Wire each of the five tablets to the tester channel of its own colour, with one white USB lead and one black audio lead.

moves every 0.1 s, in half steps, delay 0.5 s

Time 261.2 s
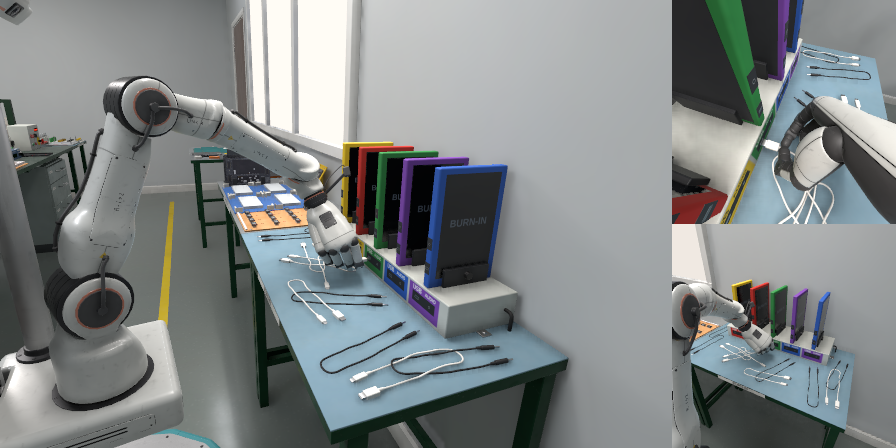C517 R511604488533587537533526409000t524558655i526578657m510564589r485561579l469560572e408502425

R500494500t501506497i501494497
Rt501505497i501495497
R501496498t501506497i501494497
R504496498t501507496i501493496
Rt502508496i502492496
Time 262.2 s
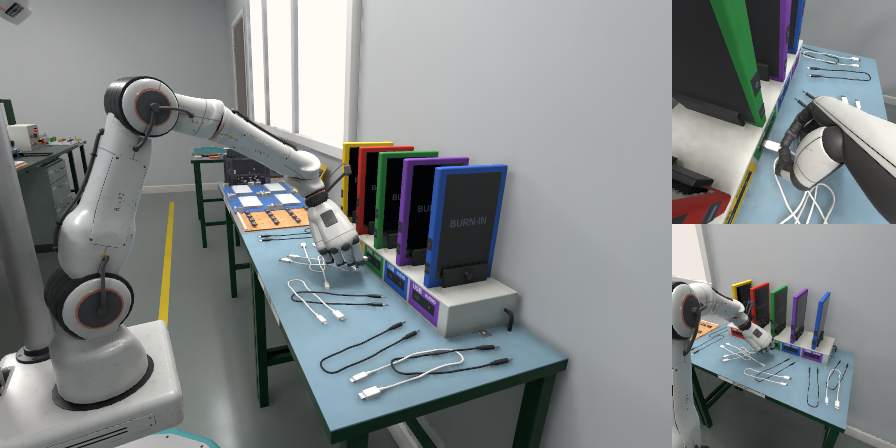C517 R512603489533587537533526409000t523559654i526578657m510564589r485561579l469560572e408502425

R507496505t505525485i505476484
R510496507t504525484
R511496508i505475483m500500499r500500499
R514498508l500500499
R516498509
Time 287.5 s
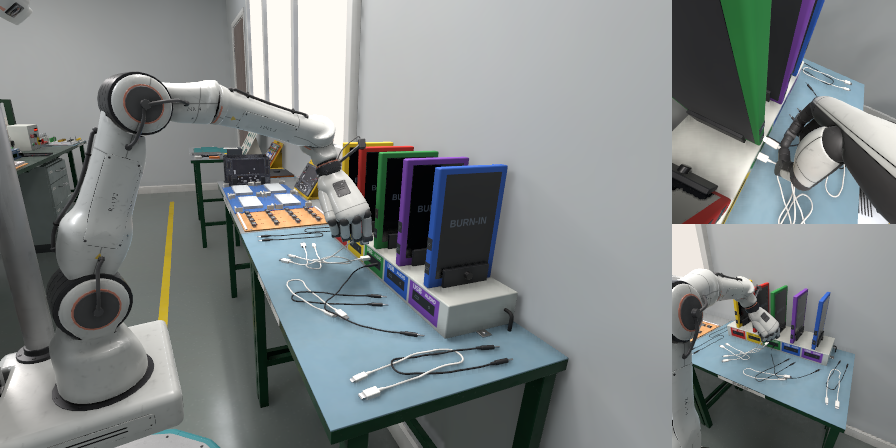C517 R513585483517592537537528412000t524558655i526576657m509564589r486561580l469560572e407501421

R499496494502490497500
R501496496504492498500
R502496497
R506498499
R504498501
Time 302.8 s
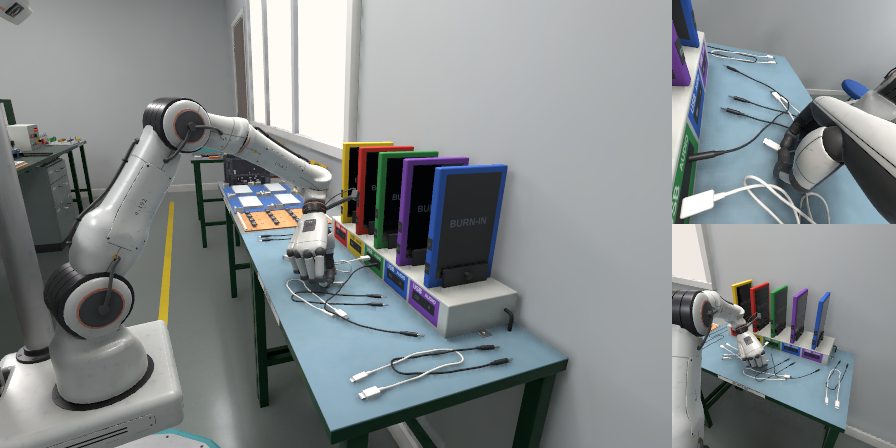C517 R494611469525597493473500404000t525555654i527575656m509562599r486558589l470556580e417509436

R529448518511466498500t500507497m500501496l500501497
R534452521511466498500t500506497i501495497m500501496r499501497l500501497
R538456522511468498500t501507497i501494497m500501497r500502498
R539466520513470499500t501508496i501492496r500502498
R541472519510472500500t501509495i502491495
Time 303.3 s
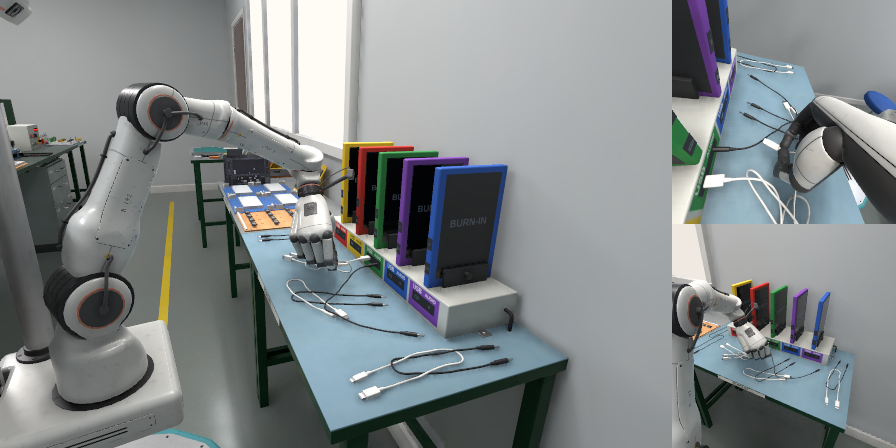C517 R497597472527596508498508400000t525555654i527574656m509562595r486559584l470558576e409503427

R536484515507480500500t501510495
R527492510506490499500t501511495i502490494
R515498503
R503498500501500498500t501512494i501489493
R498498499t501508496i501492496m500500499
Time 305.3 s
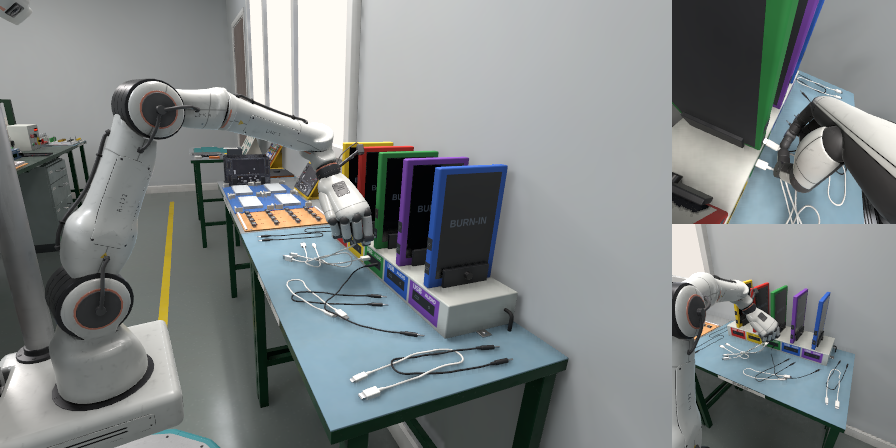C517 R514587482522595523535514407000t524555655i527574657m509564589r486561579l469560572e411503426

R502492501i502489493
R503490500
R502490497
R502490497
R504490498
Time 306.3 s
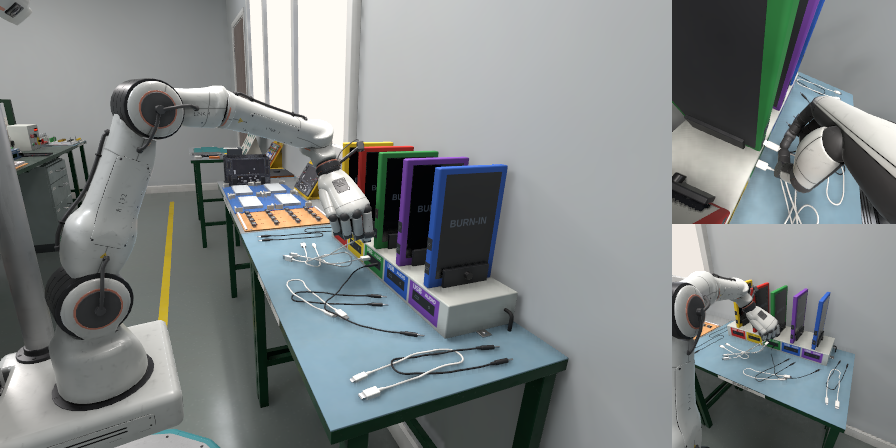C517 R514585482523595523535514408000t523555655i526574657m509564589r486561579l469560572e410503426

R506496502t505523487i505479486r500500501
R508494503t505526484i505477483
R510494502t506527484i506476483r499500500
Rt505526484i506475482
Rm500501499
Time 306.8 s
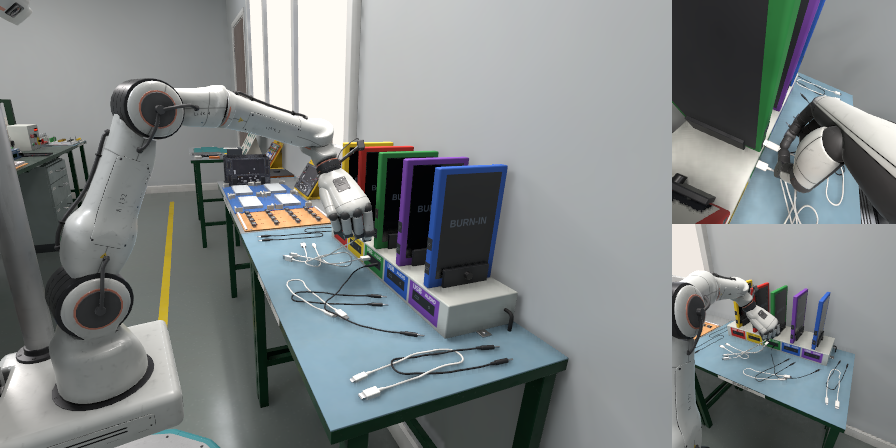C517 R515584482522595523535514408000t523555655i527574657m509564589r486561579l469560572e410503426

hold
hold
R513494502
R517492504
R521492505
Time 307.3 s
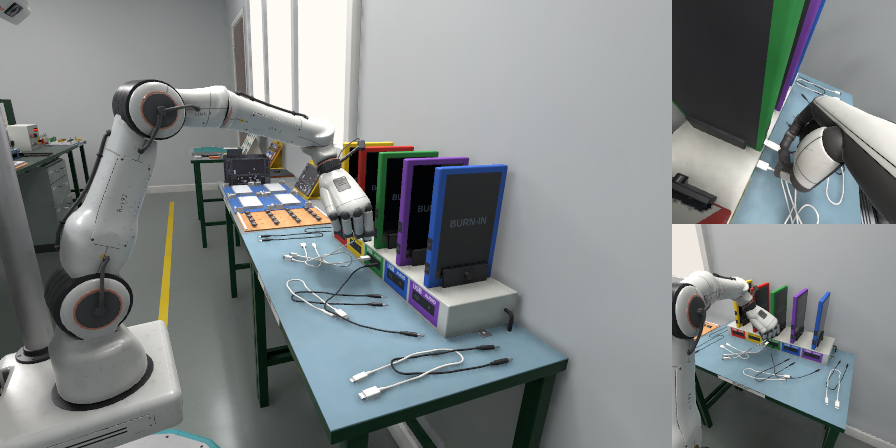C517 R515584483522595523535514407000t523556655i526574657m509564589r485561580l469559573e411503426

R524492507
hold
hold
hold
R526490508
R529490508
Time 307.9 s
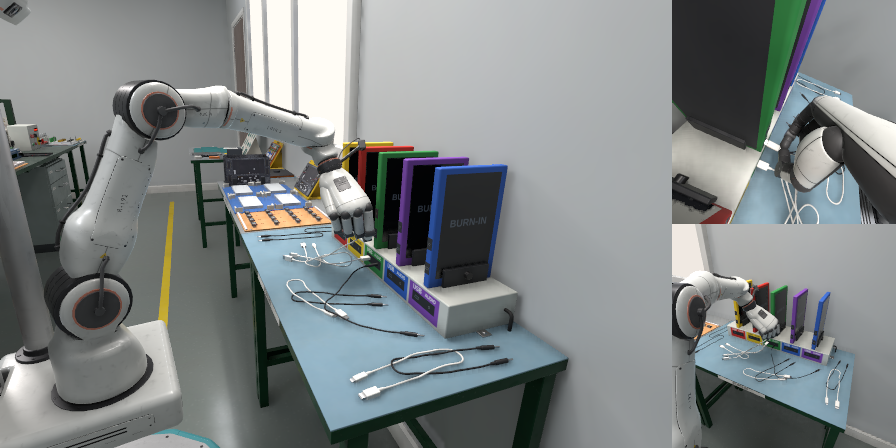C517 R515584483522595523535515407000t523556655i526575657m509564589r485561580l469559573e411504427

R532488510
R535488510
hold
hold
R519492504r500501499
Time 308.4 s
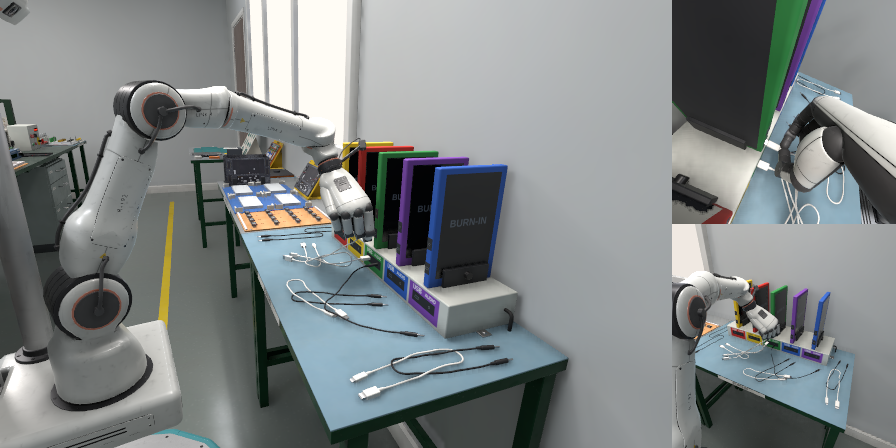C517 R516584483522595523535515407000t523556655i526575658m509564589r485561580l469559573e412504427

R510492500t504518489i504482487m500500503r500499502l501499502
R506492499t502504496i501497495m500498509r501496505l502497504
R502492497t501494499i499508498m500496512r500499508l501497510
R496494495t501492500i499510499m499498511r500499506
R492496494t501491501i499510501m499500507
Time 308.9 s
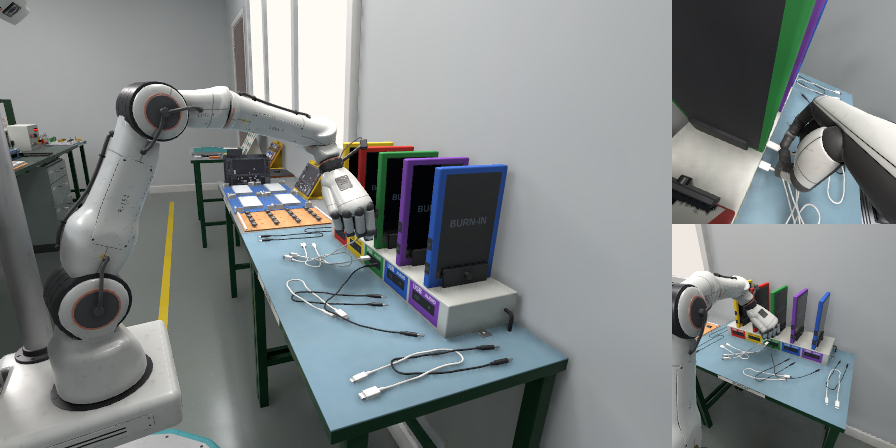C517 R516584483522595523534515407000t523557655i526575658m509564589r485561580l469559573e412504427

R490490493t500496501i499504501r500500503l501500503
R488482489t500498501i499502501m500501503r500500503
R477482474500502500500t500498500i499502500r500500503
R469488454498506499500i500501500m500500501r500500502
R481502430496508499500t500499500r500499502
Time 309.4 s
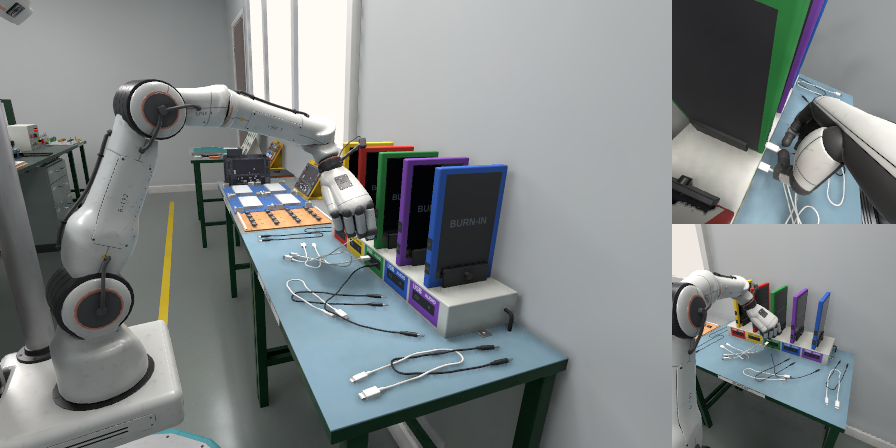C517 R515583483523595523535514408002t524549654i526584656m509561603r486558589l469556583e411503426

R501514412494510501500
R517522407494512501500
R523522408493512500500
R524526407493512500500
R525524410493512500500
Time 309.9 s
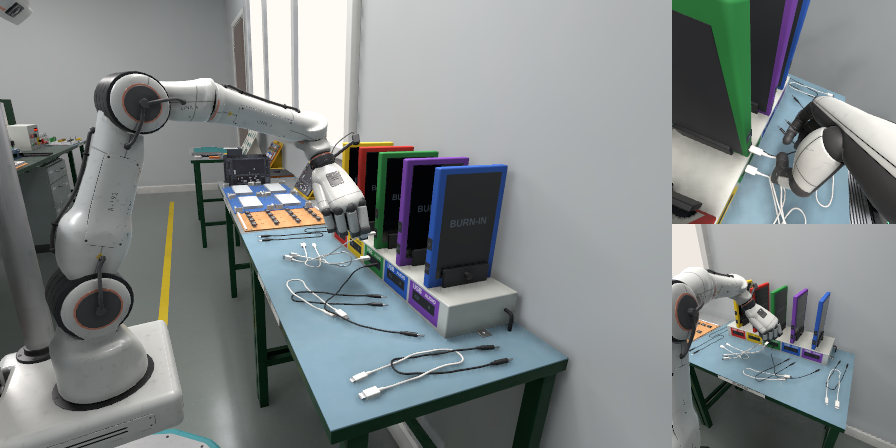C517 R510580473524595521532513406007t524546654i525587657m509562605r486558593l470555585e405500419

R525524410493514500500
R527524409493514500500
R526524411493512500500
R526524408493512500500
R523528411493512500500
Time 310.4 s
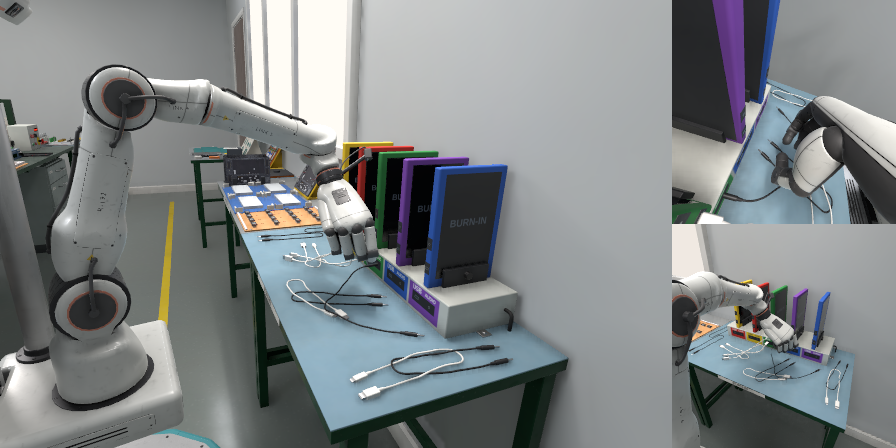C517 R516587448526596514523508403007t524546655i525587657m509562605r486557593l470555585e404499414

R524530417493512500500
R519530435494510498500
R512528455494508498500
R505518479
R502504494
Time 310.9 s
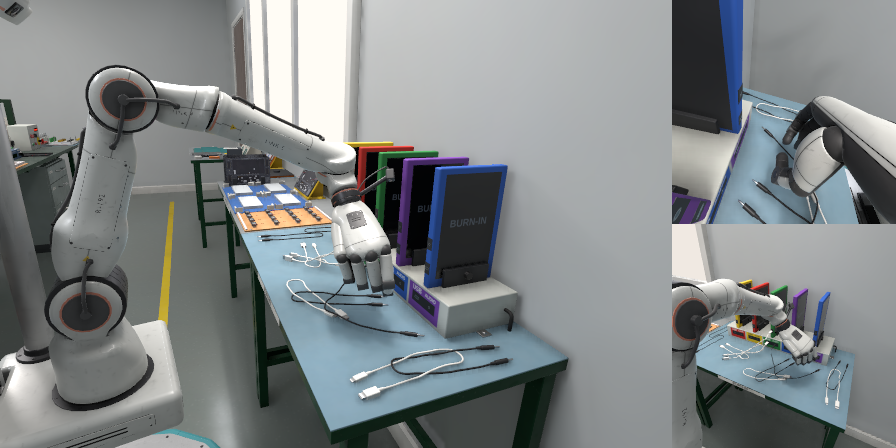C517 R523594423526596506511503401007t524546655i525587657m509562605r486557593l470555585e409500412

hold
hold
R514516505
R526534508
R521544505500502503500
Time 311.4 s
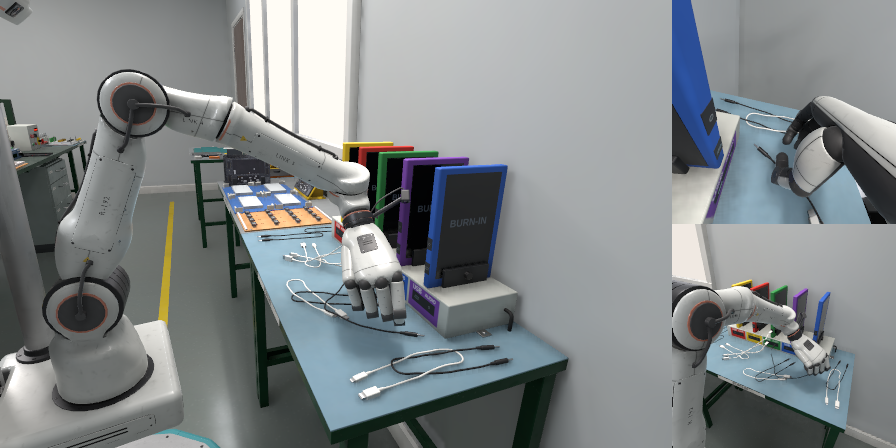C517 R527600413527596502506500400007t524546655i525587657m509562605r486557593l470555585e413501411

R507542500
R498532499
R498520499
R498508499
hold
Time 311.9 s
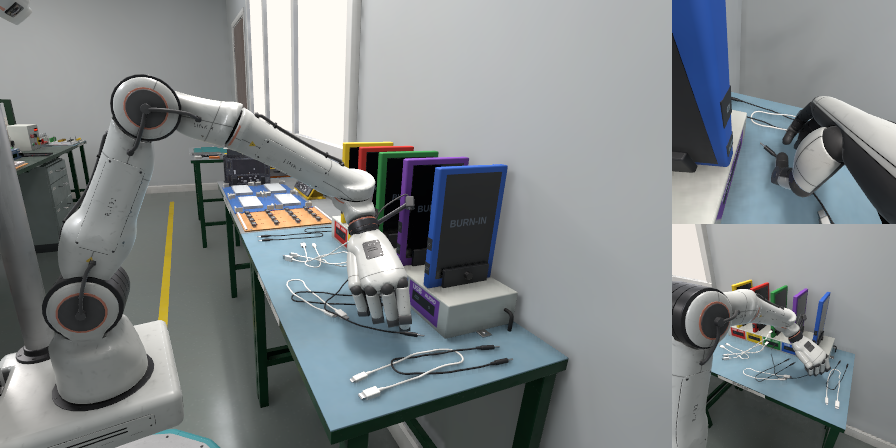C517 R530606414526597501505500400007t524546655i525587657m509562605r486557593l470555585e419503414

hold
hold
R498500499
R498502499
R498504499
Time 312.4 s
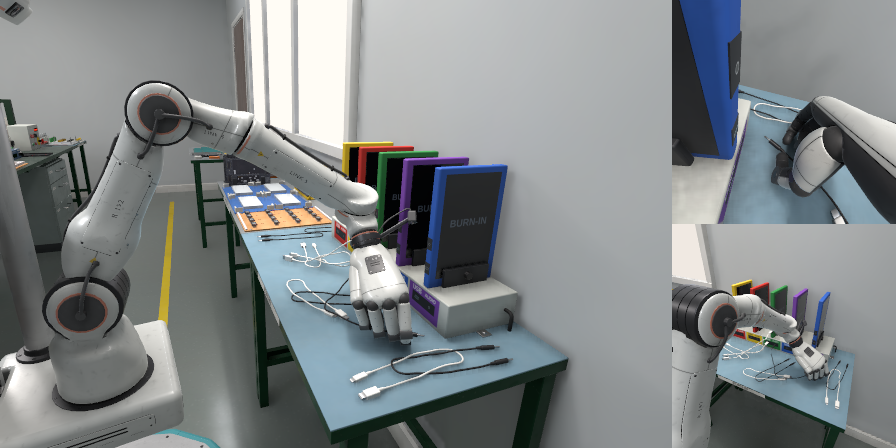C517 R531612414526597501505500400007t524546655i525587657m509562605r486557593l470555585e421504414

R498504499t500503500i500497500
Rt500505500i500495500
hold
Rt500504500i501495500
Ri501495500
Rt500502500i501495500
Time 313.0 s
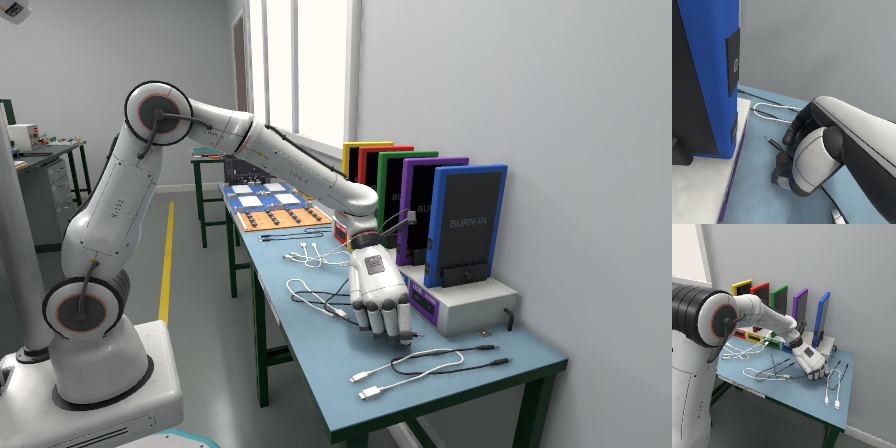C517 R531612414526597501505500400005t524547654i525586657m509562605r486557593l470555585e421504414

Rt500503500i500495500
Rt500503500i500495500
Rt500503500i500496500
R498504499t499504500
Rt500501499i500498499
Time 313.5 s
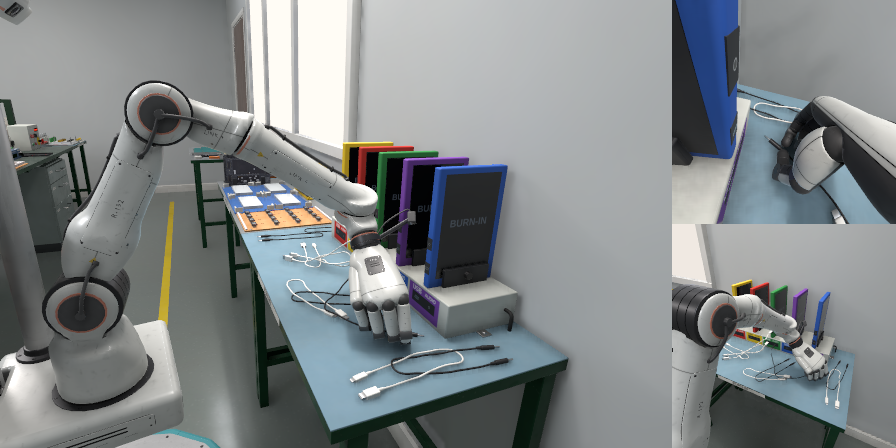C517 R531612414526597501505500400000t525552654i526579657m509562605r486557593l470555585e421504414

Rt500502499i500497498m500500498r500500498l500500498
R498502499t501503499i501496498m500500496r500501496l500501497
Rt500503499m500500496l500501497
Rm500500497r500501497l501501497
Rt500504499i500496498m500500497r500500498
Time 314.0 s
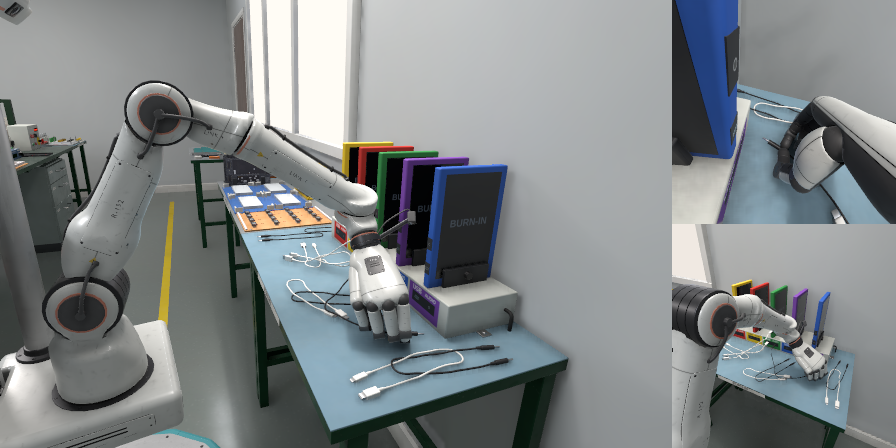C517 R531612414526597501505500400000t524555654i526576657m509561605r486557593l470555585e421504414

Ri500495498m500501497r500500497l500500497
R498496499
R497482500t501506498i501494497m500500497r500501497l500500498
R497466505500498500500t501507497i501493496m500500497l501501498
R491442520501494498500m500500496r500501497l501501497
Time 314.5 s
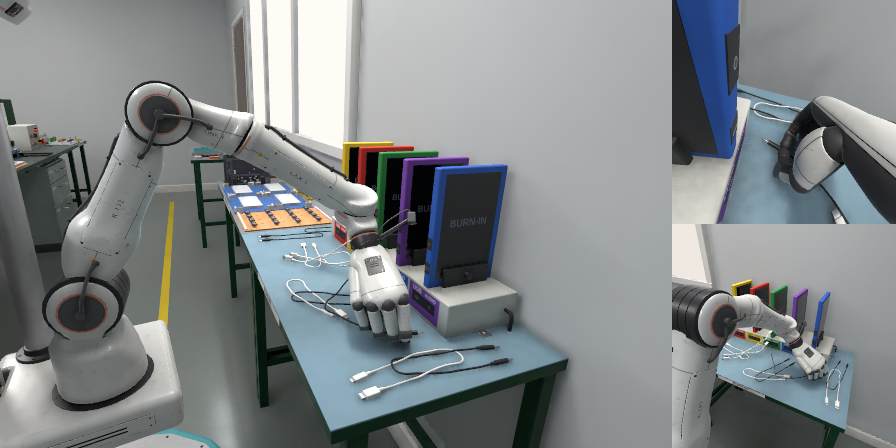C517 R531613414526597501505500400000t525555654i527575656m509562600r486558588l470557580e421504414

R482426539500490497500t501505498i501494497m500500496r499501496l501501497
R472426561500488497500m500500496l500501497
R465442578500488500500t501506497m500501497r499501497
R459452589500488500500t501508496i501494496m500501497r500502498l500501498
R459456593500488500500t501509496i501492496m500501498r500502498
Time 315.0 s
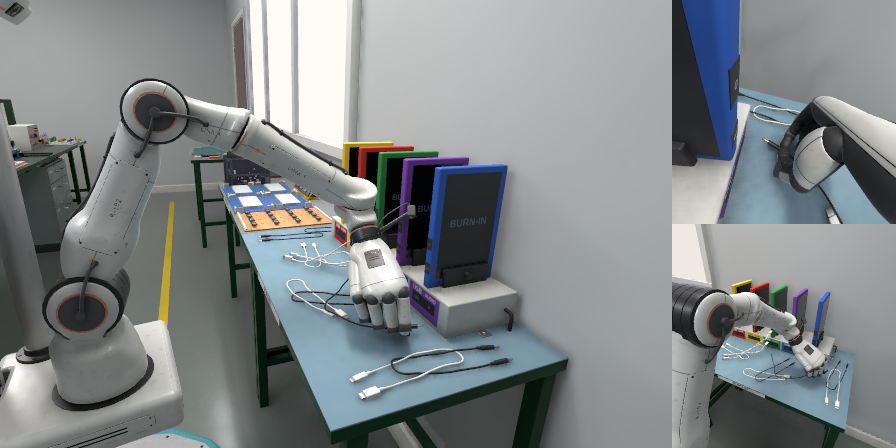C517 R530606415526597502507500400000t525555654i526575657m509562595r486559584l470558577e417503414

R459458593503488500500t501510495i502491495
R460458592503488500500t501511494i502490494
R459458593502488501500t501512494i502489494
R459460593502488501500
R460460594503488500500
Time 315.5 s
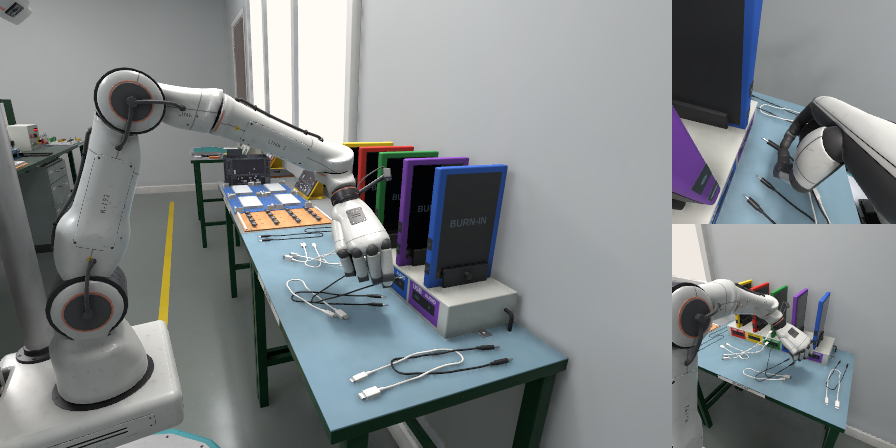C517 R521590437527596504518499402000t525555654i527574656m509564590r486561580l469559573e407500415

R464460592503488500500
R480464591503488500500
R497468584501490498500
R516482558502492501500
R526492533
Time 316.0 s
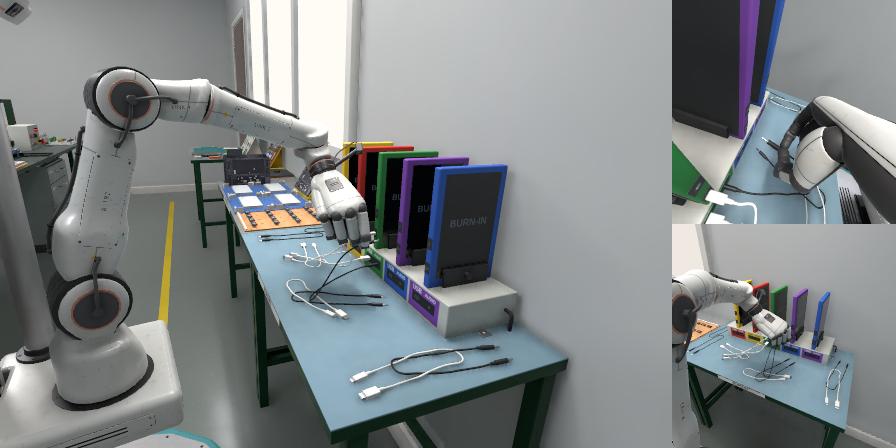C517 R510578462528596508528499404000t524555655i527574657m509564589r486561580l469559573e403499418

R520498509
R507498500
Rt501511495i502490495
Rt501507497i502493497m500500499l500500499
Rt500506497i501494497
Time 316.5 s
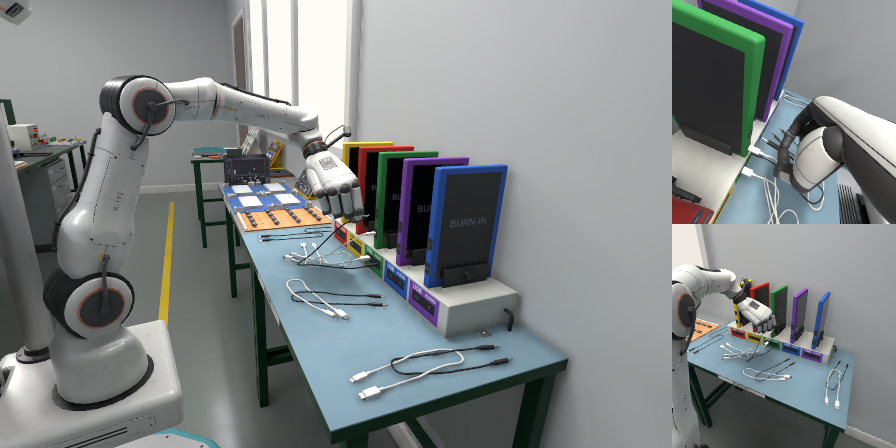C517 R510572481527596510536500407000t524555655i527574657m509564589r486561580l469559572e408503427

hold
Rl501500500
Rt501507497
hold
hold
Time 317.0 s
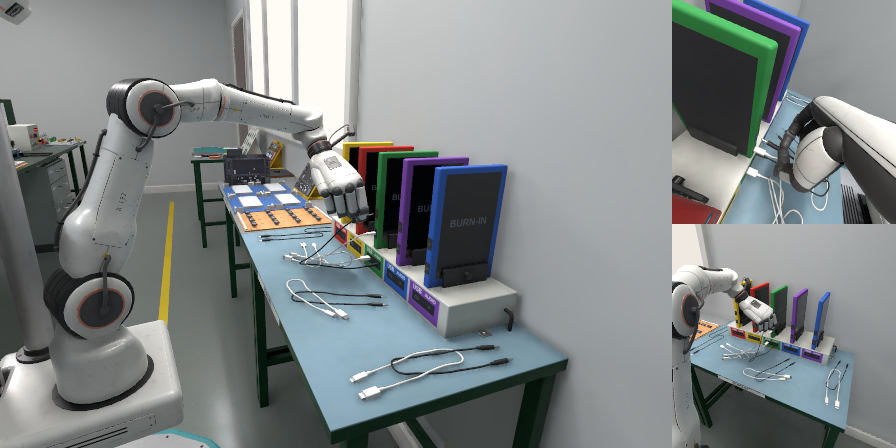C517 R511572481527596511536500407000t524555655i527574657m509564588r486561579l468559572e408503427

hold
hold
R505500496
R512500496
R512500496
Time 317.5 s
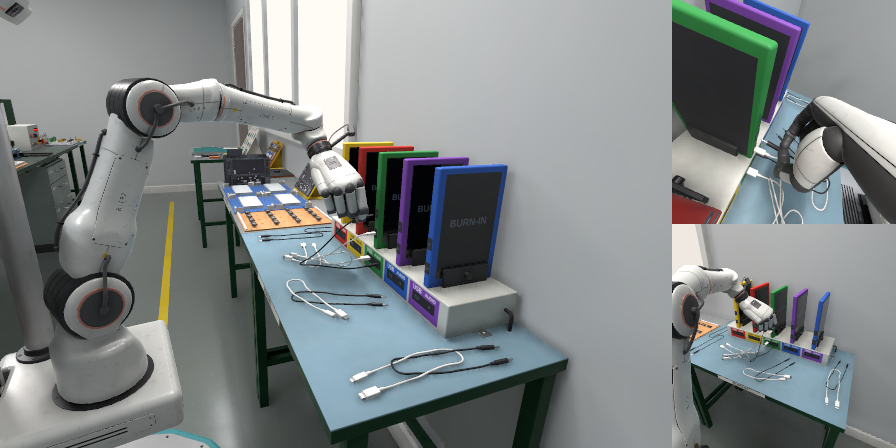C517 R511572481527596511536500407000t524555655i527574657m509564588r486561579l469559572e408503427

R507498500
R504498501500500497500
R503496500
R503494500t501508496i501493496m500500501
R502492501t502509495i502492495
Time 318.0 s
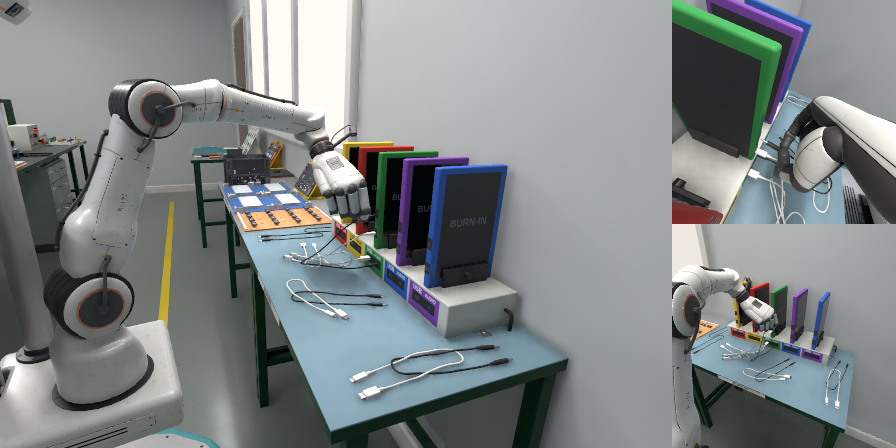C517 R513572481527596511536500407000t524555655i527574657m509564588r486561579l469559572e409503428

Rt502510495i502490494
R503492502t502511495
R503492502t502512494i502488493
R503492502t502513493
R504490501
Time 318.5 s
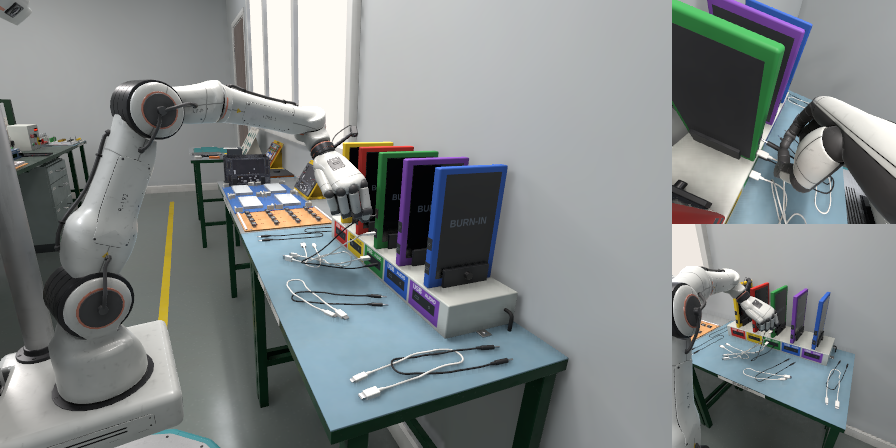C517 R513572481528596510536500407000t524555655i527574657m509564589r486561579l469559572e409503428

R506488499
R504490498
R502490497
hold
hold
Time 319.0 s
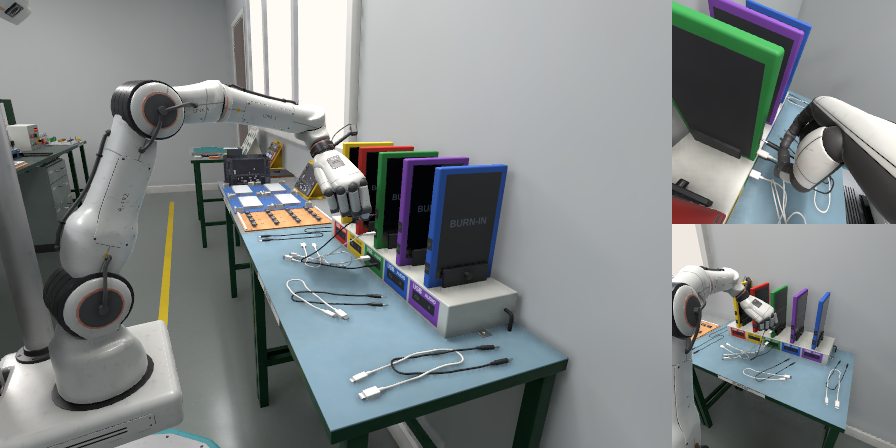C517 R513571482528595510536500407000t524555655i526574657m510564589r486561579l469559572e409504428

hold
R506496499t502516491i503485490l501500501
R509494501t504524486i505478484m500500501r500500501
R510494502t505526484i506475482
R509494504t505527484r500500499
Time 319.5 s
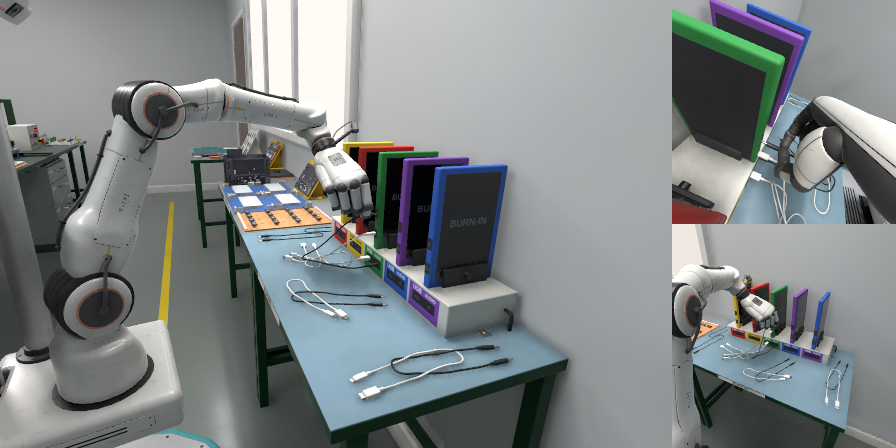C517 R514570482528596510536500407000t524555655i526574657m510564589r486561579l469559572e410504428

R512496504m500500499
R512496504i506474481
R514496505t506527483
R517496504
R518496505
R515496506
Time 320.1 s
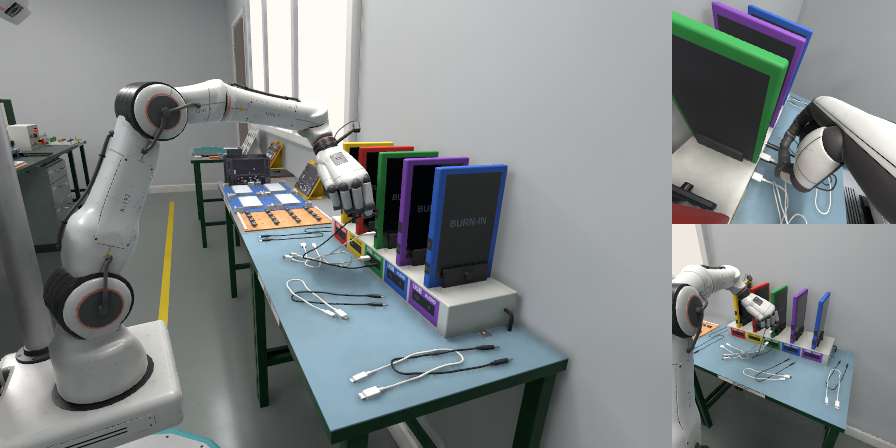C517 R515569482528596510535500406000t523556655i526574658m510564590r486561580l469559573e411504429

R517498504
hold
hold
hold
hold
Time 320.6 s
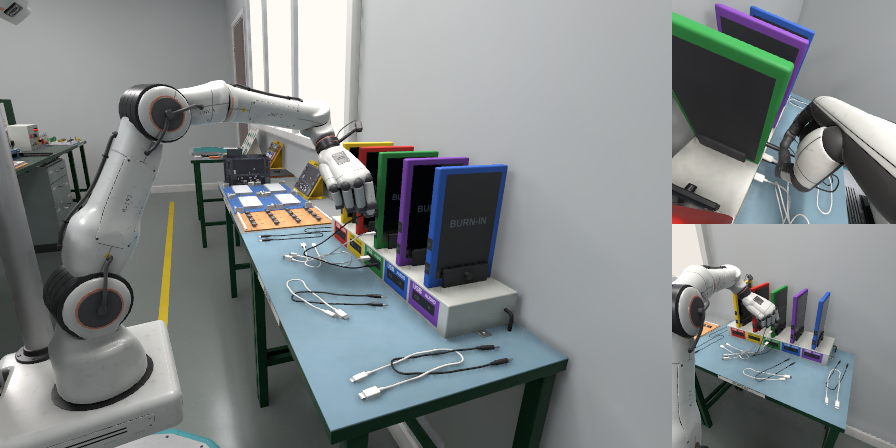C517 R516569483527596510535500406000t523556655i526575658m510564589r486561580l469559572e412505430

hold
hold
hold
hold
hold
